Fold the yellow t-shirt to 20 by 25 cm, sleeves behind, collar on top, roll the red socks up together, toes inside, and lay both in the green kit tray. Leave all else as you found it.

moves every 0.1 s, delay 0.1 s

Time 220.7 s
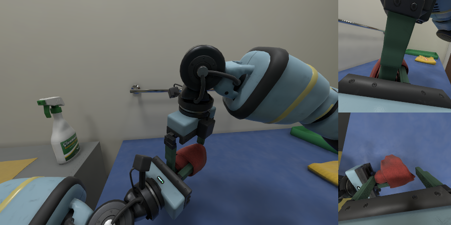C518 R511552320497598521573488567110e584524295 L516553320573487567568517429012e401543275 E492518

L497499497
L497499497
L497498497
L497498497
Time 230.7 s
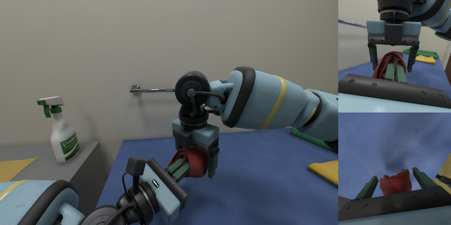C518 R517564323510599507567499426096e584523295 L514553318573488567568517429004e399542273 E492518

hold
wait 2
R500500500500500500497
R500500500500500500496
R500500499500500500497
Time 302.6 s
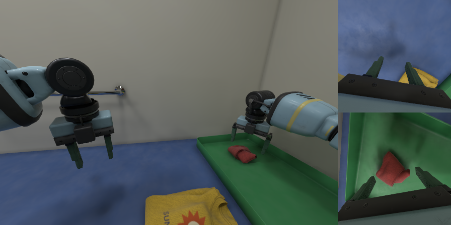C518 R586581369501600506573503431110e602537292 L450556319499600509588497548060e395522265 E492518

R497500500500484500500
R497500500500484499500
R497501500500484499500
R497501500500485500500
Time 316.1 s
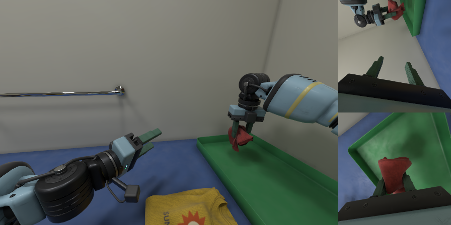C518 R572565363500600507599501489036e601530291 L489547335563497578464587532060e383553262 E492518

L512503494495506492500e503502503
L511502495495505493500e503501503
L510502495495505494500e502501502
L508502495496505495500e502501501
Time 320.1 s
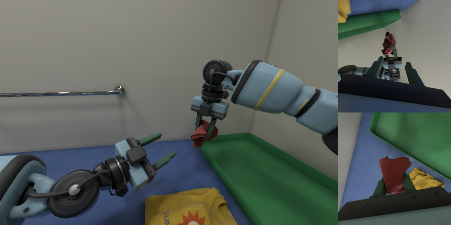C518 R530556353490599508579513440036e586525295 L498549330573495568440449561060e389532264 E492518

R487498493500505501500 L500500500513499512500
R487498493501505501500 L500500500513499512500
R487499494501505501500 L500500500513499512500e503495500
R488500495501504501500 L500500500513499512500e501498500
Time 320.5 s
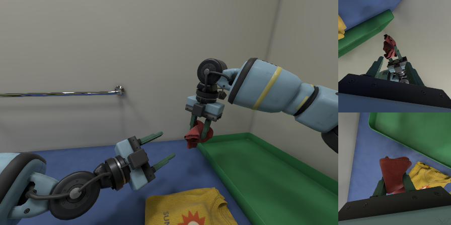C518 R524555350489599510574515434036e584523295 L498549330574495567450428548060e391527264 E492518

R489499495500504501500 L500501500512499512500
R490499495500503501500 L500500500512499511500e501498500
R491500496501503501500 L500500500512499510500e499501500
R492500497501503501500 L500500500511499510500
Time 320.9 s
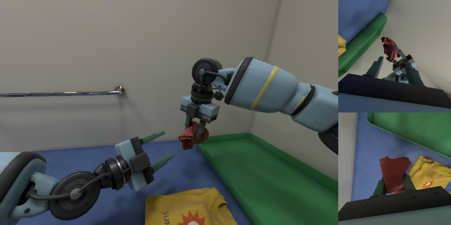C518 R519555348488599511570516431036e583523295 L498550330573495568464413533060e391525264 E492518

R493500497500503501500 L500500500511499510500e501498500
R494499496500502500500 L500499500511499510500e498503500
R495500497500502500500 L499500500509499509500
R497500499 L500500500506500505500
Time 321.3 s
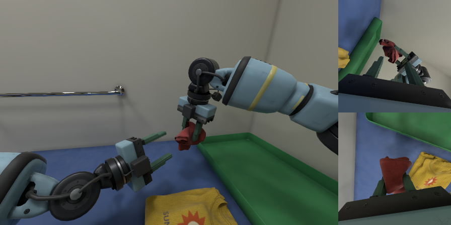C518 R516555346488599512567517428036e582523295 L497549330573495568477404517060e391526264 E492518

hold
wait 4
R500500500
L501500501
L502501501
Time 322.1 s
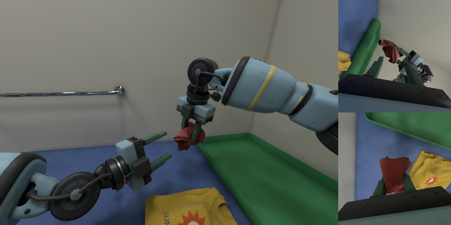C518 R516555346488599512567517427036e581522295 L498550330573494568480403514060e391525264 E492518

L504501502500500500504
L505501504
L507501505
L508502506500500500503
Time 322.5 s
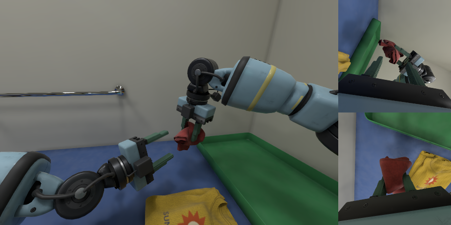C518 R516555346488599512567517427036e581522295 L499550331573494568480403514064e393526265 E492518

L509501506500500500506
L509501507
L510501507
L510500508e511498506
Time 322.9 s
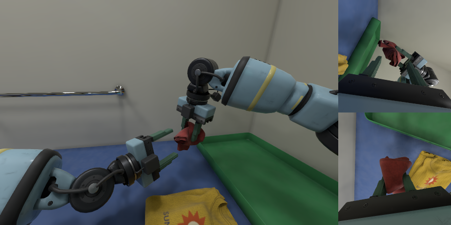C518 R516555346488599512567517427036e581522295 L503550334573494568480403514070e396527268 E492518

L511500508e513495506
L511500509e512497506
L510500509e511500506
L509500509e508502505
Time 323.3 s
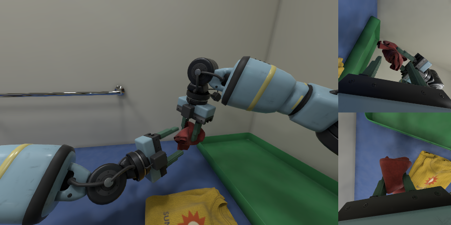C518 R516555346488598513567517427036e581522295 L508550338574494568480403514070e402526271 E492518

L509499508500500500497
L508499507500500500497
L507499506
L505499506
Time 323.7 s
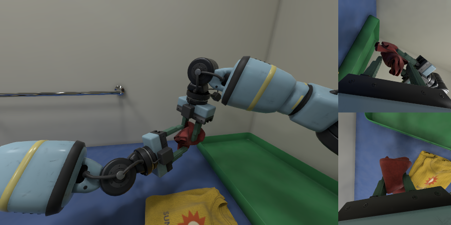C518 R516555346488599512567517427036e581522295 L511550341574494568480403514067e405527273 E492518

L503499504
L502500501
hold
hold
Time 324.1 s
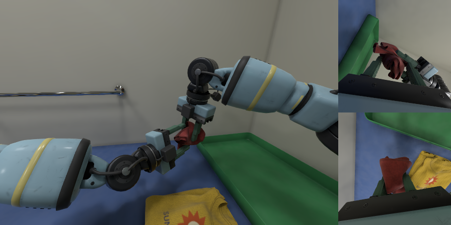C518 R516555346488599512567517427036e581522295 L513550343574494568480403514067e407527274 E492518

L500500500500500500489
hold
hold
hold
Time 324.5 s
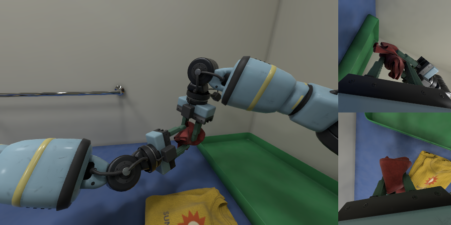C518 R516555346488599512567517427036e581522295 L513550343573494568480403514056e407527274 E492518

L500500500500500500490
L500500500500500500490
L500500500500500500497
hold
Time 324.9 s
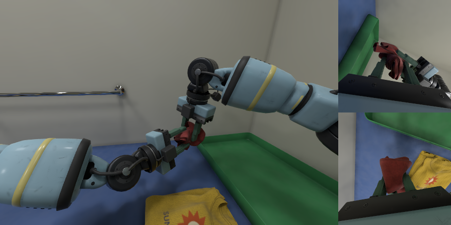C518 R516555346488599512567517427036e581522295 L513550343573494568480403514046e407527274 E492518

hold
hold
L500500500500500500490
hold
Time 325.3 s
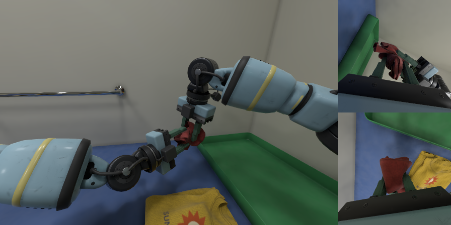C518 R516555346488599512567517427036e581522295 L513550343573494568480403514043e407527274 E492518

L500500500500500500497
hold
hold
hold
L500500500500500500490
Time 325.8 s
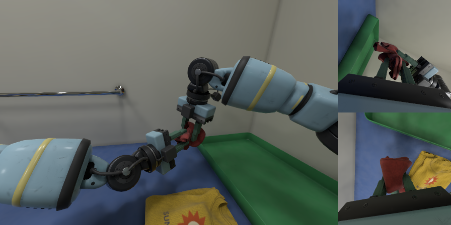C518 R516555346488599512567517427036e581522295 L513550343573494568480403514030e407527274 E492518

hold
hold
hold
L500500500500500500490
hold
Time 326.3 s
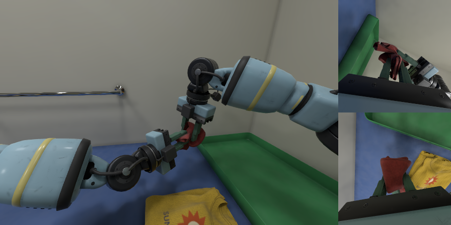C518 R516555346488599512567517427036e581522295 L513550343573494568480403514020e407527274 E492518

hold
hold
L500500500500500500494
L500500500500500500494
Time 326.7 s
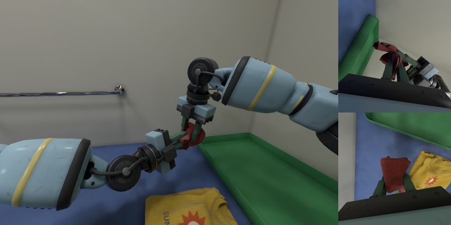C518 R516555346488599512567517427037e581522295 L513550343573494568480403514009e407527274 E492518

L500500500500500500495
L500500500500500500495
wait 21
R500500500500500500511
R500500500500500500527
hold
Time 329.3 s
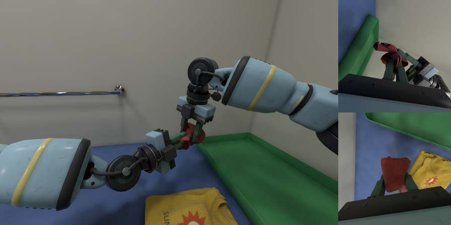C518 R516555346488598513567517427051e581522295 L513550343573494568480403514009e407527274 E492518

R500500500500500500524 L500500500501500499500
L500500500502500498500
R500500500500500500522 L500500501502500498500
L500500500502500498500
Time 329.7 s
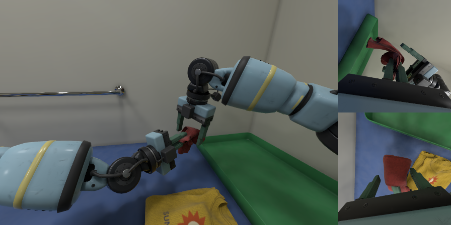C518 R516555346488598513567517427089e581522295 L513550343573492568478403512009e407528274 E492518

R500500500500500500505 L500500500502500497500
R501498500 L500500500502500497500
R501496500 L500500500502500497500
R501494500 L500500500502500497500
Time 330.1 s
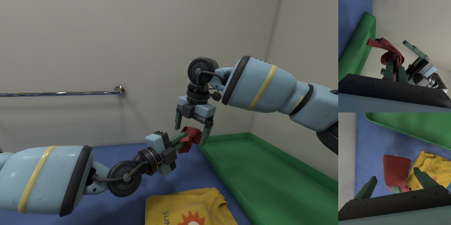C518 R516554346488598513567517427101e582522295 L513550343573487567475404509009e407532275 E492518

R501493500500500500505 L500500500502500497500
R502492500 L500499500503500498500
R503491500 L500500500502500498500
R503490501 L500500500502500498500
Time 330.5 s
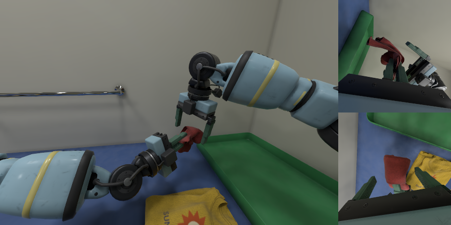C518 R517551346488598513567517427106e581521295 L513550343572483567472404506009e406535276 E492518

R503489501500500500504 L500500500502500498500
R504489500
R504489500501500501500
R504488500 L500499499500500499500
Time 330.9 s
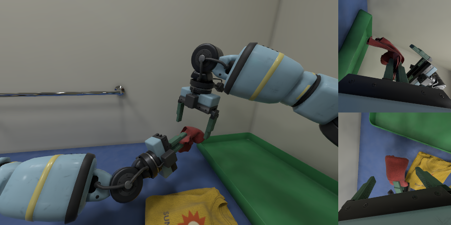C518 R518546347488598513567517427110e581519294 L513550343572480566470405504009e406538276 E492518

R504487500502500501500
R503487500502500502500 L500500500
R504488500502500502500
R504488500502500502500
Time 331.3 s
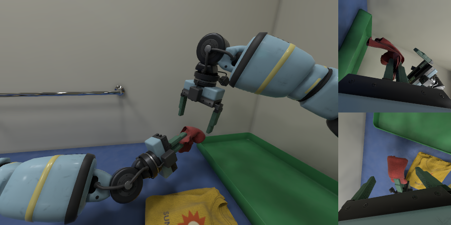C518 R520541347485598515566521428110e582517293 L513550343572480566469405504009e406538276 E492518

R504488499502499502500
R504489499502499502500
R504491500502500501500
R503491500502501501500
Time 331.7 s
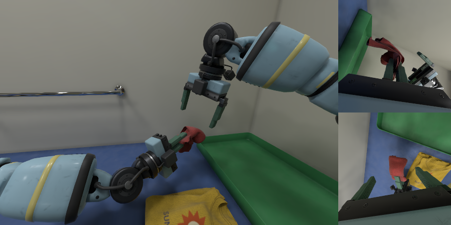C518 R522536346483597518566525429110e584516292 L513550343572480566469405504009e406538276 E492518

R503492500
R503493500501500501500
R502495500
hold
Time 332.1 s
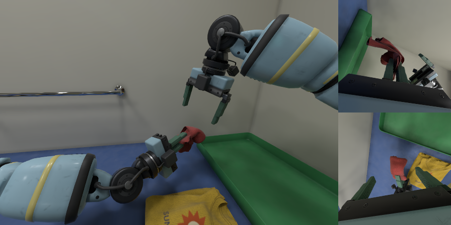C518 R523533347481596520565527429110e585514291 L513550343572480566469405504009e406538276 E492518

hold
hold
L500499500496501496500e500500500
L500499500492502492500
L500499500491503490500
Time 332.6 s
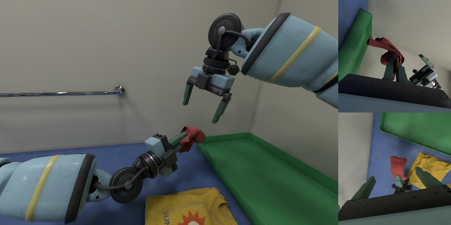C518 R523532347481596520565527429110e585514291 L513550343572480566467406507009e406538276 E492518

L500500500490503490500
L500500500489503490500
L500499500488503489500e498508500
L500499500488504489500
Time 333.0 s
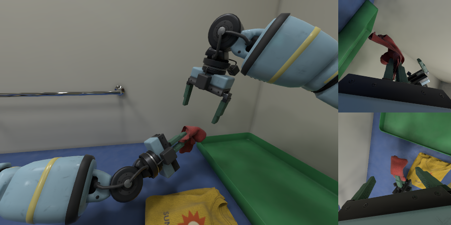C518 R523532347481596520565527429110e585514291 L513549343572479566455413522008e405542276 E492518

L500499500488504489500
R500500500 L499500500488503488500
L500499500488503488500
L500499500487504488500e497509499
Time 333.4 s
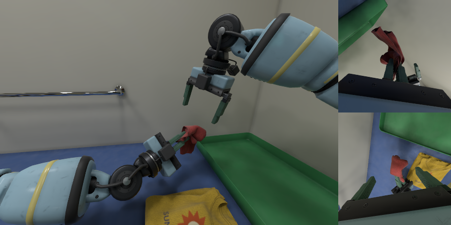C518 R523533347482596520565527429110e585514291 L513549343572479566443428539008e404547276 E492518

L500499500487504488500
L500499500487504488500
L500499500486504488500
L500499500486504487500
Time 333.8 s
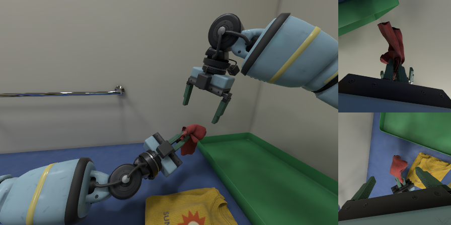C518 R523532347481596520565527429110e585514291 L513549343572479566435447554008e403552276 E492518

L500499499486504487500
L500499500486504487500e499510499
L500498500487504487500
L501499500486504487500
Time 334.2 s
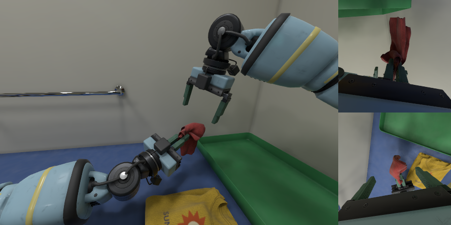C518 R523532347481596520565527429110e585514291 L513548343572479566431473567008e403557276 E492518

L500499500486504487500
L500499500486504487500
L500499500486504487500
L500499500486504487500e501508499
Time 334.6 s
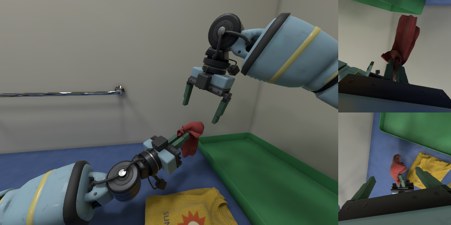C518 R523532347481596520565527429110e585514291 L513548343572479566432501574008e403562275 E492518

L500499500486504487500
L500499500486504487500
L500500500486504487500
L500499500486504488500
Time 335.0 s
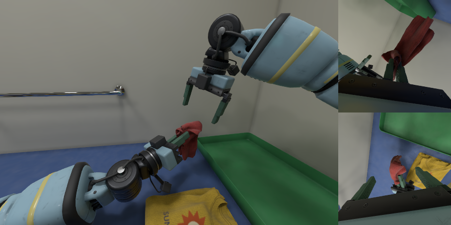C518 R523533347481596520565527429110e585514291 L513548343572479566440529574008e403566275 E492518

L500499500487504488500
L500499499487503488500
L500499500487503488500
L501499500487504488500
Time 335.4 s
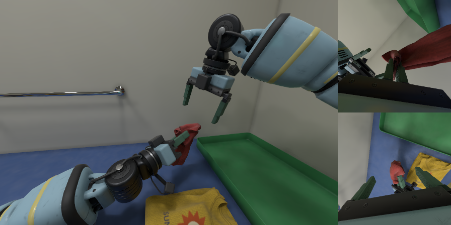C518 R523533347481596520565527429110e585514291 L513547343572479567451553569008e404571274 E492518

L500499500487504488500e502507499
L500499500488503488500
L500498500488503488500
L500500500488503489500
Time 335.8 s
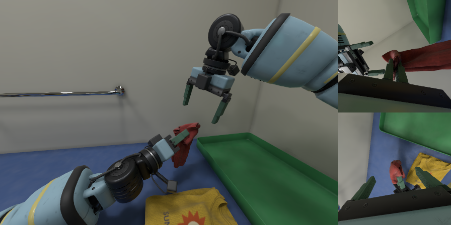C518 R523533347481596520565527429110e585514291 L513547343572479567466573560008e405574273 E492518

L500499500488504490500
L500499500489504490500
L500499500489503490500
L500500500490502490500e502505499
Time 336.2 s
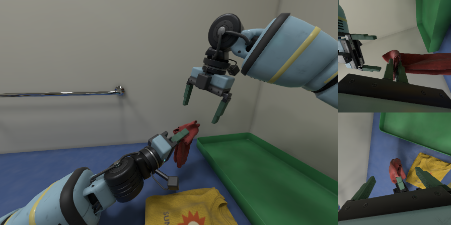C518 R523532347481596520565527429110e585514291 L513546343572480566481586547008e406577273 E492518

L500499500491502491500
L501500500494502494500
hold
hold
